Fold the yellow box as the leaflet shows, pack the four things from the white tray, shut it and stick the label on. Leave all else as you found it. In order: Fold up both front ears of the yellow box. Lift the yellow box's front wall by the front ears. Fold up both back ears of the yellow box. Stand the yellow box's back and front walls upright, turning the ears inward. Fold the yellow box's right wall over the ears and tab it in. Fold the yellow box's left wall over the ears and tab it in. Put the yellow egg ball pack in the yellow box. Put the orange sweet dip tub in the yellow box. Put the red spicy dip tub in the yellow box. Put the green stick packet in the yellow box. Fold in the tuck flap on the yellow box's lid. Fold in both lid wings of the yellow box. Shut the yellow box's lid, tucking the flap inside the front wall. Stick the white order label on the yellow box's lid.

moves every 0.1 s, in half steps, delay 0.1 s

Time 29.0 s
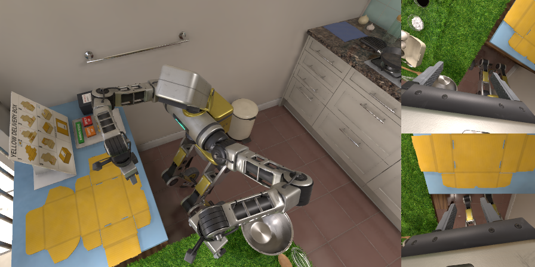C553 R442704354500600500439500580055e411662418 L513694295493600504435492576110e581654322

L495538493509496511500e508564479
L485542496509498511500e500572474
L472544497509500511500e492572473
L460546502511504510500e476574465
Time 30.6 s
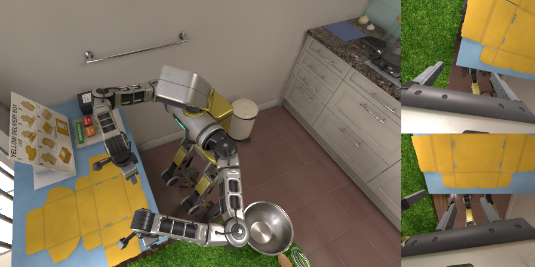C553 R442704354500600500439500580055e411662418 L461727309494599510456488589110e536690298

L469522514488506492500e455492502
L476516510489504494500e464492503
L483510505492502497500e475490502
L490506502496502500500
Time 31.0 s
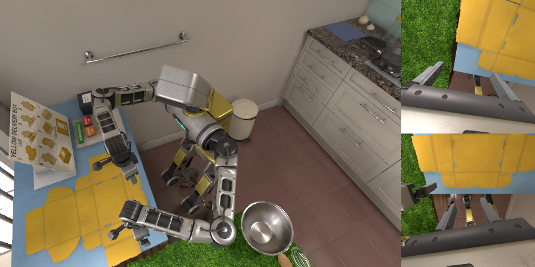C553 R442704354500600500439500580055e411662418 L455731312500600501459499591110e526688298

L496502502
L501500502500500500500
hold
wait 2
R502500499
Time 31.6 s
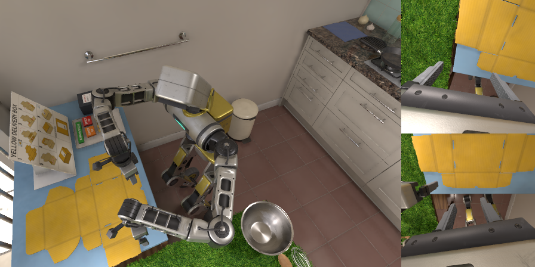C553 R442704354500600500439500580055e411662418 L454732312500600500459500591110e524687299

R506500499498502496500
R513500499498506490500
R520502496495510485500e493504505
R527500492493514479500e491500510
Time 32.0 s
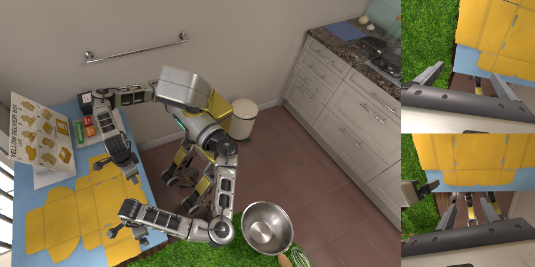C553 R444704354505600498442504581055e411663419 L454732312500600500459500591110e525687298

R536498493492518473500e491500510
R542494492495522467500e489506514
R548488490494526461500e487510515
R554480489496530456500e486510517
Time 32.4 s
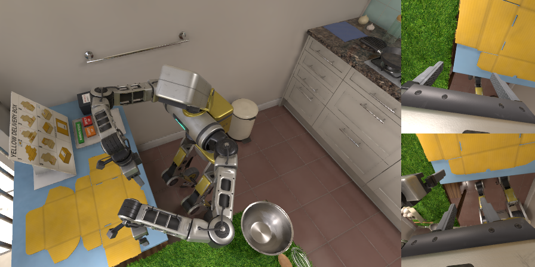C553 R452703352525596491458519589055e409663421 L454732312500600500459500591110e525687298

R558472488498534451500e486510517
R556460484499538444500e482512523
R554448483503542437500e481514526
R548436481510546432500e483514525
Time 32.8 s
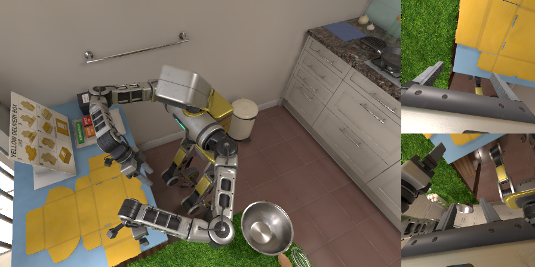C553 R465695349557579478494530595055e406665425 L454732312500600500459500591110e525687298

R539422479516550426500e482516528
R525412476521552419500e481518530
R505406472526552414500e481518532
R486404467531552410500e482518534
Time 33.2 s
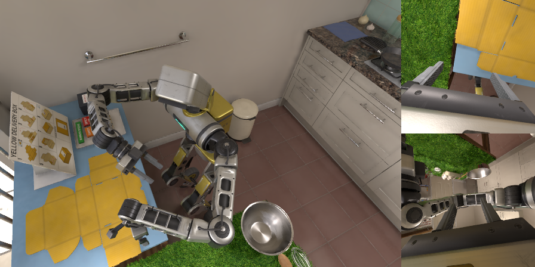C553 R472680345579547462538511592055e402668431 L454732312500600500459500591110e525687298

R463404466537552405500e481524537
R439412465542550401500e483522536
R415424465544550396500e485520539
R396444467547548392500
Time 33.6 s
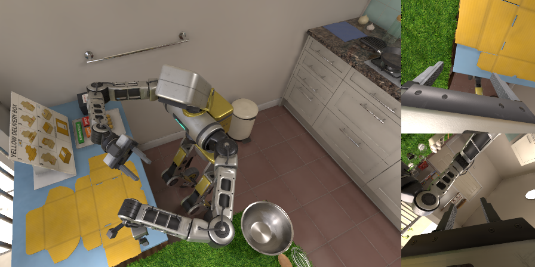C553 R462657336574498432555443561055e398672439 L454732312500600500459500591110e525687298

R381466471548546390500
R369492479548546390500
R362520488547546388500
R360548500545546389500
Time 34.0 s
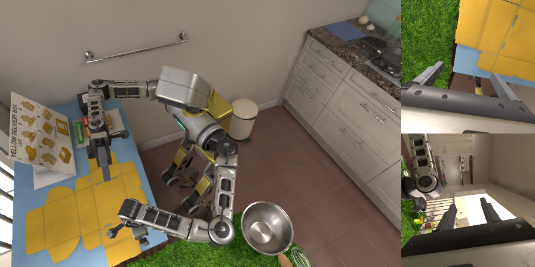C553 R434652331533481407499402519055e395676448 L454732312500600500459500591110e525687298

R369574514545546389500
R381596528544548391500
R397614545543550398500e497514543
R415624561543550403500e500508539
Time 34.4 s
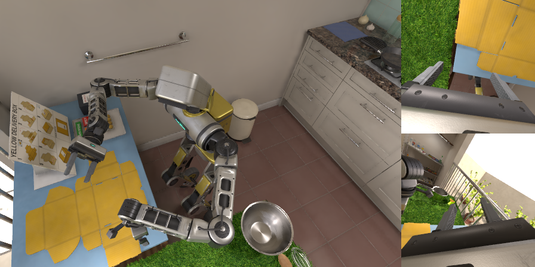C553 R409667335494501400433425503055e394681458 L454732312500600500459500591110e525687298

R437628576542552407500e501510537
R457630586544554415500e501510537 Le500498500
R477624597543552423500
R494614605544552431500
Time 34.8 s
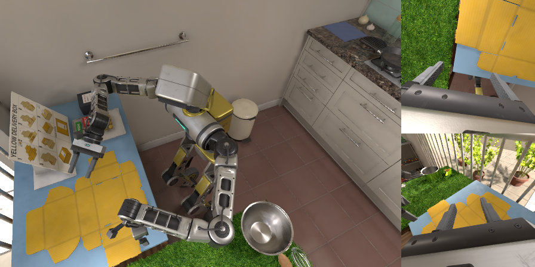C553 R394699354471550418404489527055e394684467 L454732312500600500459500591110e525687298

R506602609543550440500
R518588610542548447500
R524574610543544453500
R529560605541540460500
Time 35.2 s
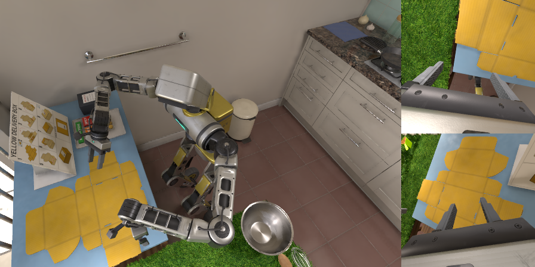C553 R397720378477584450423516562055e395686474 L454732312500600500459500591110e525687298

R532546597538536466500
R532534589534530472500
R528526579532526477500
R525518568530522483500e502508510
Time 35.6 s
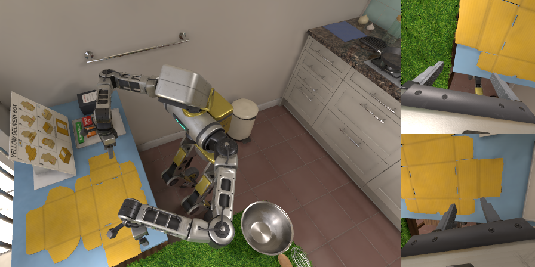C553 R404729399491597480446512583055e396686480 L454732312500600500459500591110e525687298

R521510554525516487500
R517506543519512489500
R512504532515510494500
R507502521509506496500
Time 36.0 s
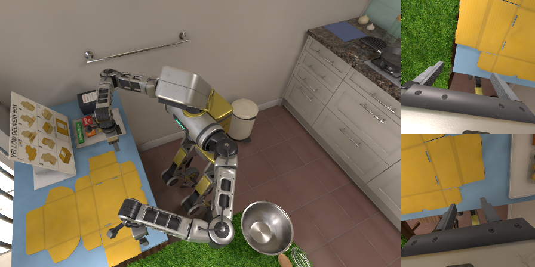C553 R408732411499600497457502590055e397687482 L454732312500600500459500591110e525687298

hold
R501500502
hold
hold
R499508498 L500508500500500500464
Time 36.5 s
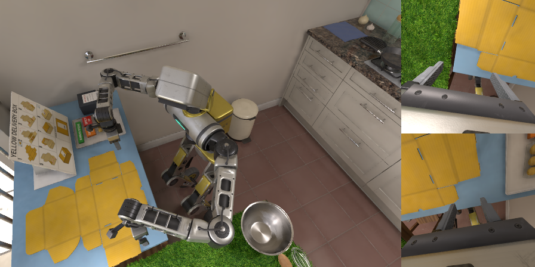C553 R409732413500600500459500591055e397687483 L454732312500600500459500591110e524687299

R499548498 L500548500
R500588500 L500588500500500500460
R500588500 L500588500500500500482
R500562500 L499562498
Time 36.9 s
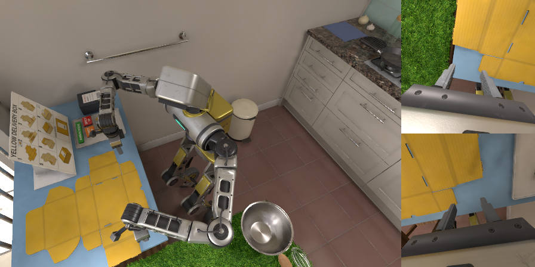C553 R409745413500600500459500591055e397691484 L454745312500600500459500591056e525692299

R500532500 L500532500
L500510500
hold
hold
hold
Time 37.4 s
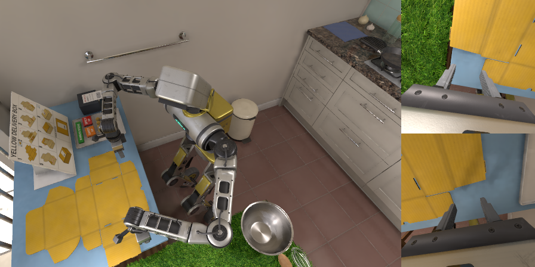C553 R409751413500600500459500591055e398695484 L454751312500600500459500591056e525695299

R500528500 L500528500
R501554497 L499554498e497514503
R501548497 L500548500
R501526497 L499524503
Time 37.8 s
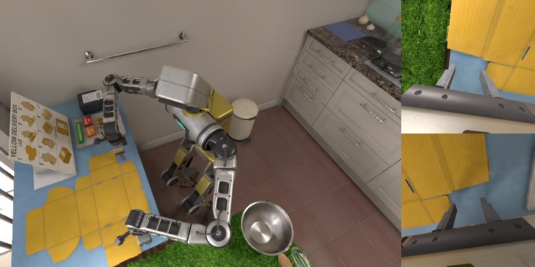C553 R409758412500600500459500591055e398697483 L454758312500600500459500591056e525697299

R502510495 L497510508
R502502495 L496504511
R502500495 L495500509
L497498508
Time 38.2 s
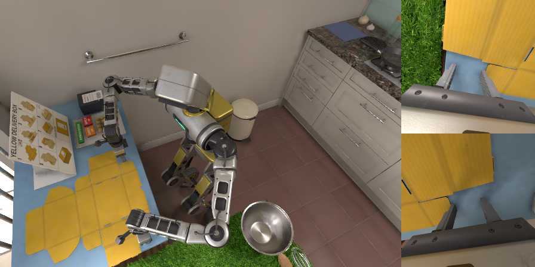C553 R410760411500600500459500591055e398698482 L453760313500600500459500591055e524698300

L497490508
L497478508
L494466511
L491458519
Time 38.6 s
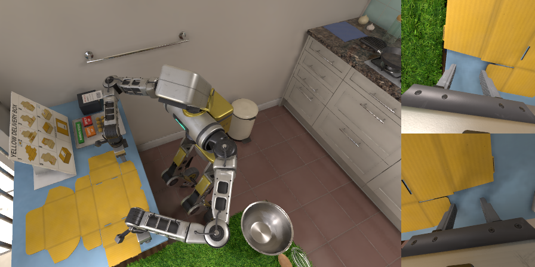C553 R410760411500600500459500591055e398698482 L453757314500600499459501591055e524698300

L484454533
L479454546
L474464560
L471480567
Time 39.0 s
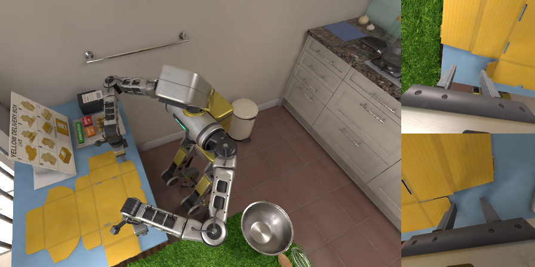C553 R409760412500600501459499591054e398698482 L450746320500600499458501591055e521694300

L471498563
R501500497 L472508560e452500514
L475524557e457510517
L476538550e462520519
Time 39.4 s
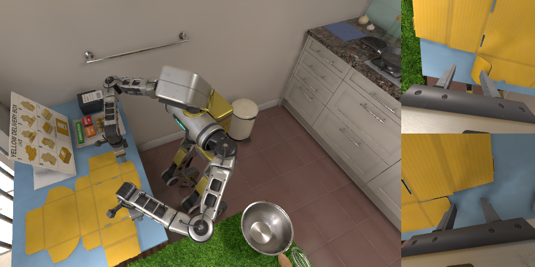C553 R410760411500600500459500591055e398699482 L444747334500600500459500591056e510694303

L484554538
L489560524
R503500497 L496540511
R504498494
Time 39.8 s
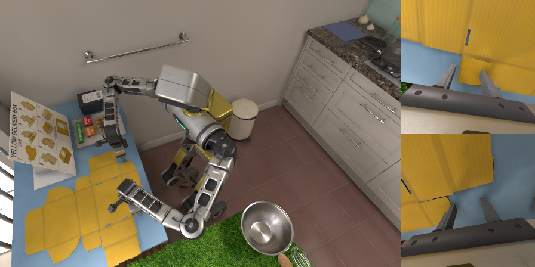C553 R410760411500600500459500591055e398698482 L441758341500600500459500591055e504700306

R503490492
R503480492
R505468487
R507458482
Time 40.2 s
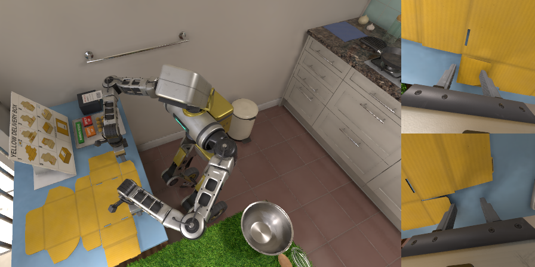C553 R410757410500600501459499591054e398698481 L441758341499600500459499591055e504700306

R514452468
R519454454
R526466440
R529482433
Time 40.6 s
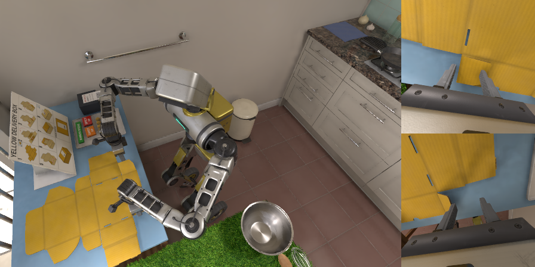C553 R413746404500600500459499591054e396695475 L441758341499600500459499591055e504700306

R528496435
R526508440
R524524444
R522540451
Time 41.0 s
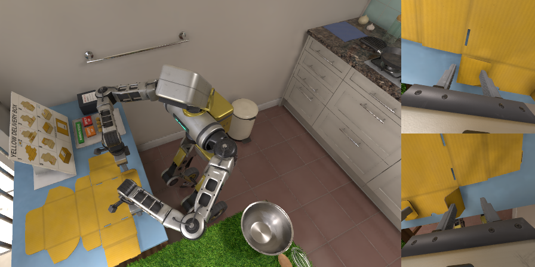C553 R419747390500600500459500591055e395696459 L441758341499600501459499591055e504701306

R516556462e508524464
R511558476e507522477 L501504502
R505508487e503502486 L499476503
R502450495e497478493 L498446505
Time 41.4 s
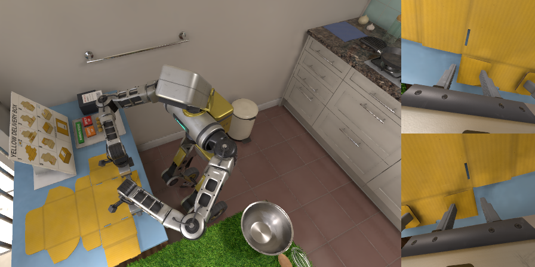C553 R423757383500600501459500591055e396701450 L441757342499600501459499591056e504701306

R501430497e495466493 L499432503
R500440500498500505490 L502440499497500503490
R495464513487500534500 L507462486483500531500
R492486526473500562478 L513484475470500561478
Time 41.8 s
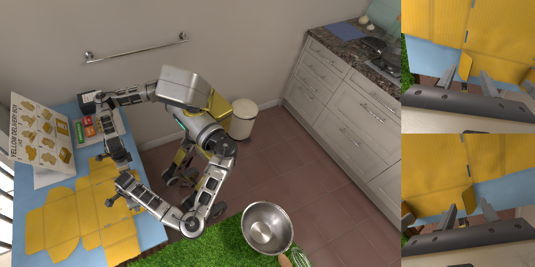C553 R422744382495600498459500591045e395695449 L441744342495600498459500591046e504695306

R493504523469500568500 L515504478469500568500e594504470
R493518514471500563500 L507518486473500562500e574518485
R495520509475500552500 L502522490476502554500e561534495
R500510504483500531500 L503512497486502532500e537526499
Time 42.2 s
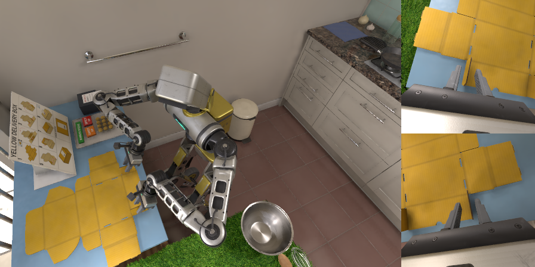C553 R421746387449583477459500591032e395695449 L443746338449583477459500591032e521696300

R500504500494500511468 L500502500495500513468e511508500
L497500499
hold
hold
